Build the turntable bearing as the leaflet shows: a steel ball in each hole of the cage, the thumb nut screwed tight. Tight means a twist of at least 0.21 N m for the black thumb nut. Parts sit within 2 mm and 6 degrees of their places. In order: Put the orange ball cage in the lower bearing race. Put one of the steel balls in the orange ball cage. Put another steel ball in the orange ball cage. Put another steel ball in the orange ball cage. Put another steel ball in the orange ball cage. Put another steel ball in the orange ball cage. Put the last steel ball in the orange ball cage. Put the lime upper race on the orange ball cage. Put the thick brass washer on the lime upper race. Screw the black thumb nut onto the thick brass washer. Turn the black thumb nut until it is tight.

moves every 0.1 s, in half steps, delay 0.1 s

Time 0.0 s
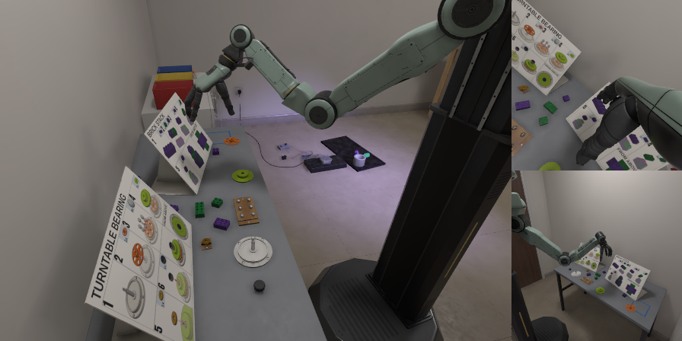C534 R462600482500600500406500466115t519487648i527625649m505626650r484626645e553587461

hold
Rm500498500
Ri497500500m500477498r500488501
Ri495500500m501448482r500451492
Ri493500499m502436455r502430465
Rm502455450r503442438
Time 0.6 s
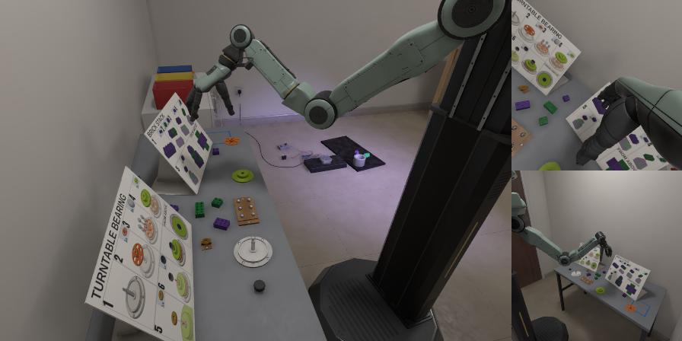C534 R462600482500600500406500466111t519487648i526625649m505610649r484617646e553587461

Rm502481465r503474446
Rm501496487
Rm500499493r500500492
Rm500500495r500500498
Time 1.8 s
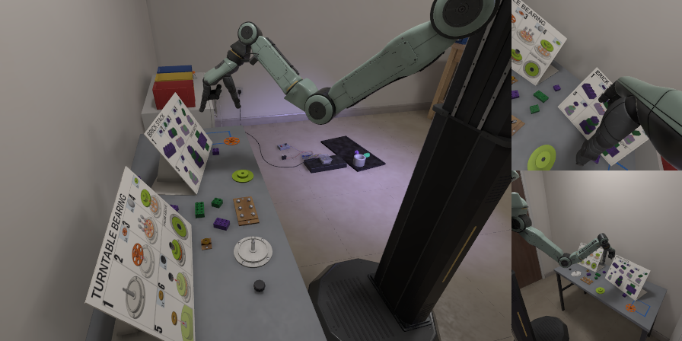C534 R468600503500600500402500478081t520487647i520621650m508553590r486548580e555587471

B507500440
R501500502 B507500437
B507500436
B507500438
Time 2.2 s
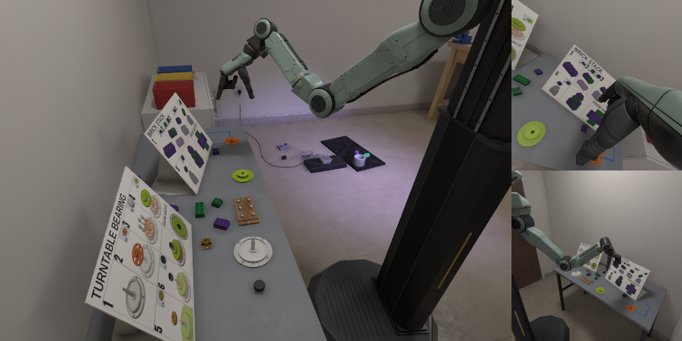C534 R479600528500600500400500494081t520487647i520621650m508553590r486548580e560587484

B507500440
B507500443
B506500449
B505500455
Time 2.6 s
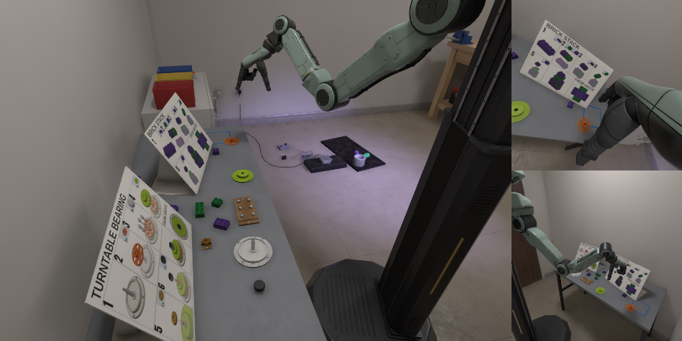C534 R499600558500600500401500515081t520487647i520621650m508553590r486548580e568587496

B504500463
R499498498 B503500472
R498498497 B502500481
R498500497 B502500490
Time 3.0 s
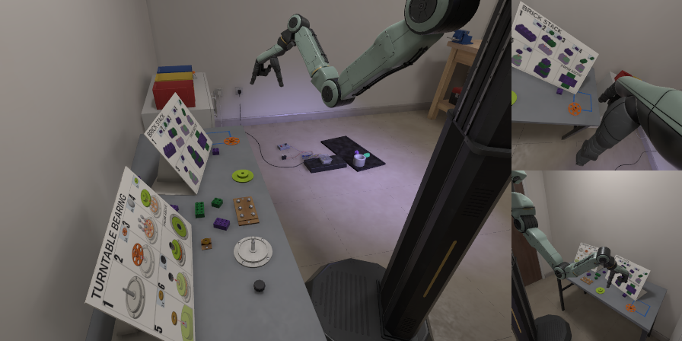C534 R512600572500600500404500526081t520487647i520621650m508553590r486548580e574587503

R498500497
hold
hold
hold
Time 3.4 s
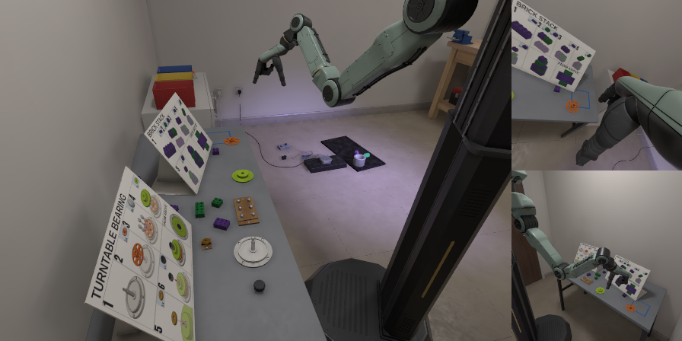C534 R514600574500600500404500528081t520487647i520621650m508553590r486548580e575587503

R500500500 B500500500
R500508500e500508500
R500522500e500522500
R500538500e500536500
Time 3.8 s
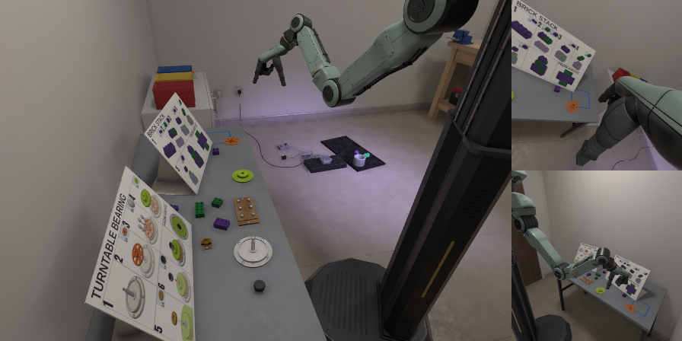C534 R514600574500600500404500528081t520487647i520621650m508553590r486548580e575588503

R500548500e501544497
R500548500e501544497
R500544500e501542497
R500540500e500540500
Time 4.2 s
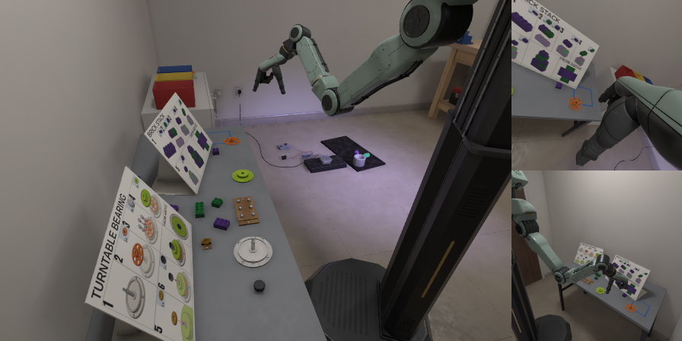C534 R514610574500600500404500528081t520487647i520621650m508553590r486548580e575597503

R499538498e500540500
R500536500e500540500
R500538500e500540500
R500540500e500540500
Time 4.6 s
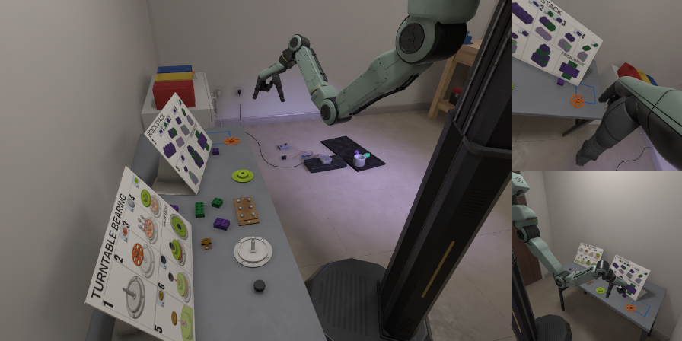C534 R514619574500600500404500528081t520487647i520621650m508553590r486548580e575606503

R500542500e500540500
R500536500e500540500
R502526499e498536504
R502512499e498520504
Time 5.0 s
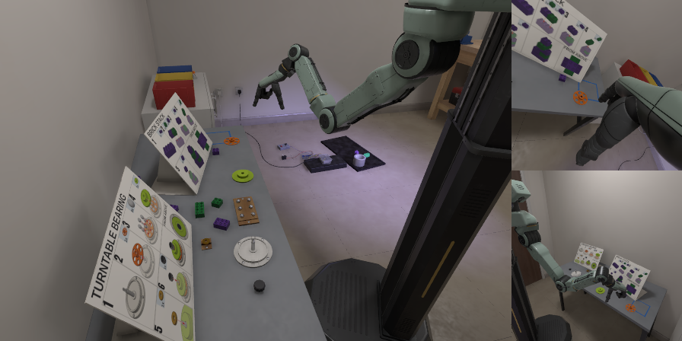C534 R514628574500600500404500528081t520487647i520621650m508553590r486548580e575615503

R500502500
hold
hold
hold
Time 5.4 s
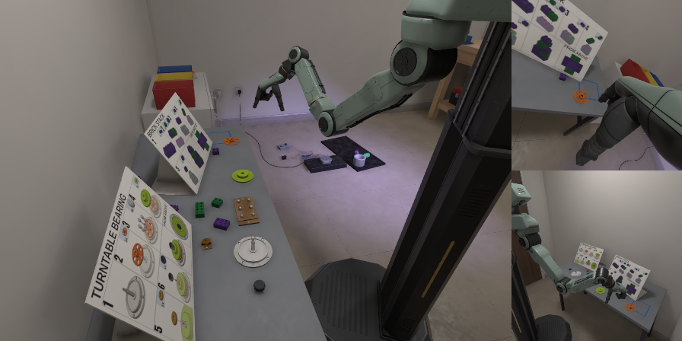C534 R514629574500600500404500528081t520487647i520621650m508553590r486548580e575617504

R480516502500504500500t500501500i499500500
R461530505500510500500t500504501i500496500
R442546509500514500500t500507501i500493500
R428556512500518500500t500509501i500491500
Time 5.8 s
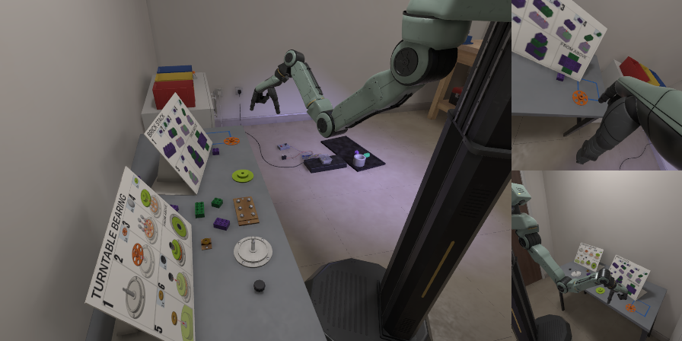C534 R509634575500600500406500533077t520489648i519617650m508553590r486548580e573617502

R421560512501520502500t500511501i500491500
R419562513503520501500t500511500i500490500
R419564513503522501500t500511500i500490500
R419562513503522501500t500510500i500490500
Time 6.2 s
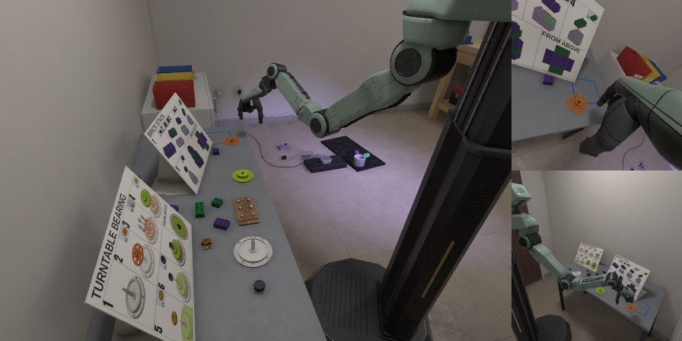C534 R494646577501600499411501545059t520501649i520606650m508553590r486548580e566616500

R422560514503520501500t500509500i500490500
R427558513504518502500t500510500i500489500
R441546510504514502500t500509500i500489500
R461534505504510502500t500509500i501489500
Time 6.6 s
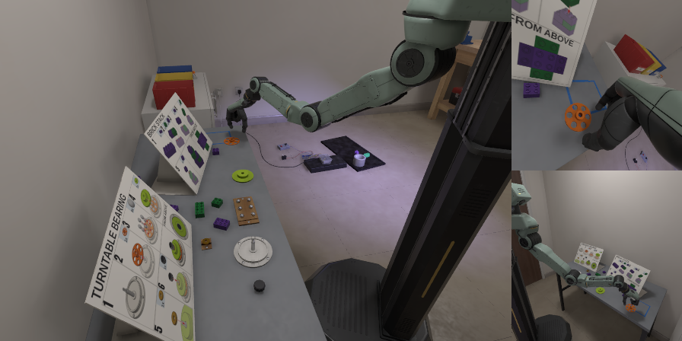C534 R475661581501600499419502559038t520516649i520592650m508553590r486548580e556610500

R480518502504506502500t500510500i500495500
Rt500510500i500496500
Rt500503499i500493499m500500499r500500499
Rt501514497i502481496m500500497r500500497
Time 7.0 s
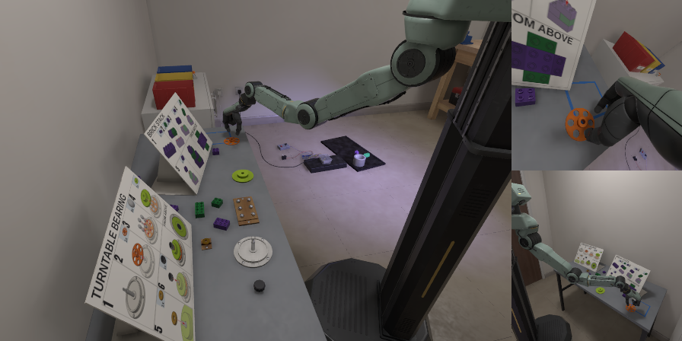C534 R471664581500600500421500562022t520527649i520584650m508553590r486548580e553607500

Rt500502500i499500500m500500501r501500500
Rt500505500i500499500m500500501r501500500
Rt499496501i498510502r500500501
Ri499505501
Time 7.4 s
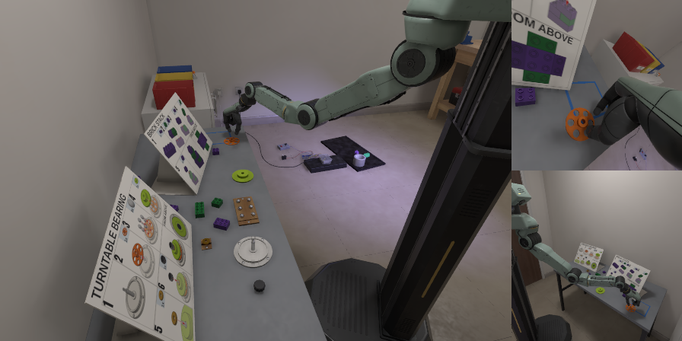C534 R471664581500600500421500562013t520533648i521577649m508553590r487548579e553608500

hold
hold
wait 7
R493522492
R487542487
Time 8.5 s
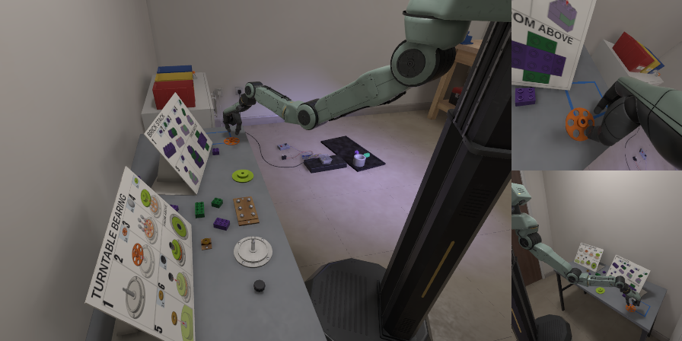C534 R471664581500600500421500562018t519530649i520581650m508553590r487548579e553608500

R488544488
R492534495500502500500t500502500i500497500
R499520498t500506500i501494500
R502508499t500505500i501493500
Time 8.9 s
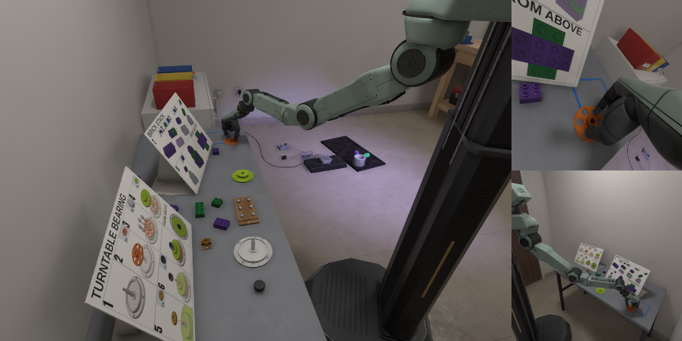C534 R469673579500600500421500562017t519530649i520581650m508553590r487548579e552607499

Rt500504500i501493500
Rt500499500i500498499
Rt500504499i500495498m500500499
Rt501509498i501492498m500500496r500500497
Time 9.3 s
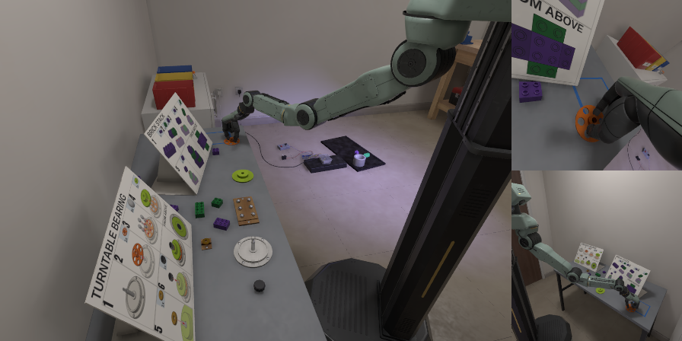C534 R469674579500600500422500562012t519533649i521576650m508552589r487548579e552607499

Rt501510498i501491498
Rt501510498m500500496r500500496
R500498500m500500496r500500497
R500480500m500500496r500500497
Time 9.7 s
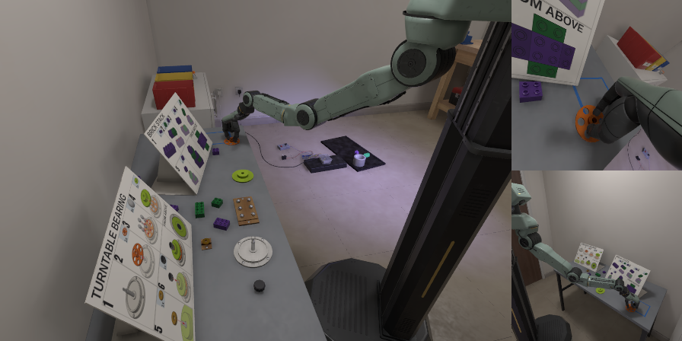C534 R469674579500600500422500562010t520534649i521575650m508553585r487549576e552607499

R500460496m500500496r500500497
R504454475500498500500m500500496r500501497
R507460454500496500500
R511470436500496500500m500500497r500501497
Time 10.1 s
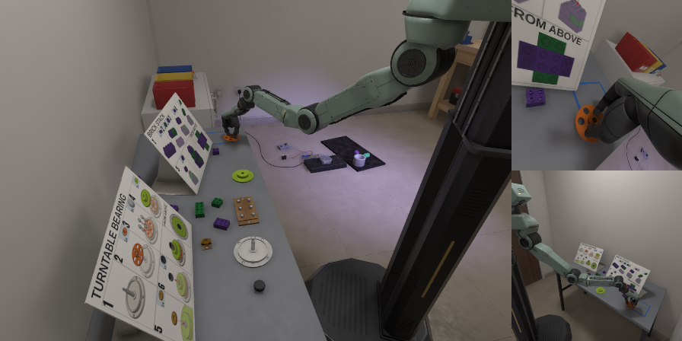C534 R470666575500600500421500561010t520534649i521575650m508553580r487549572e553610497

R512482418499496498500
R514494406499494498500m500501497r500501497
R514498399497494499500
R516498393497494499500
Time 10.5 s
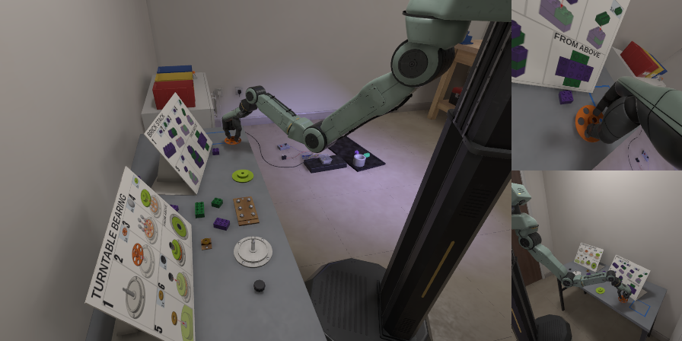C534 R473662557499600501419499559011t520535649i521575650m508554576r487550568e559623485

R517498392499492498500
R517498392
R516498393496494498500
R516498393496492498500
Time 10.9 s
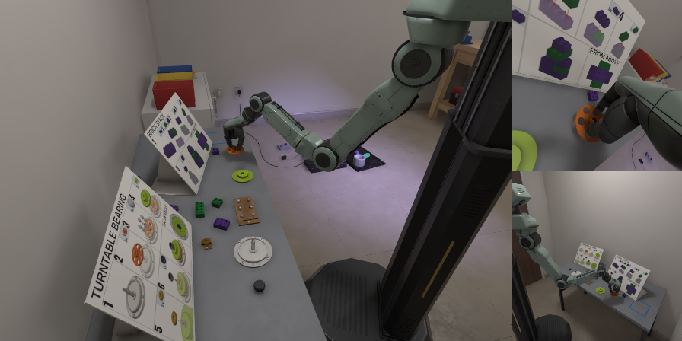C534 R476661533499600501417499555011t520535649i521575650m508554576r487551568e566633470

R516498393497492499500
R517498392497494499500
R517498392499494498500
R516498393499494498500
